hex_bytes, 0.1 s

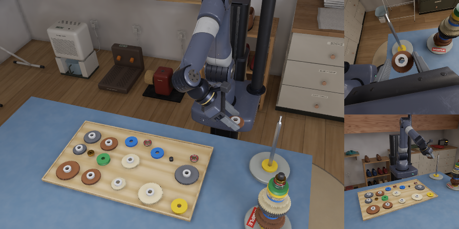R 162 746 767, 69 72 -9, -12 -1 -99, 56. Base. Camera 1017, -4 68 73, 100 6 0

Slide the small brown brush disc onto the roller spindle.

91E80883A87D80278094A800800800
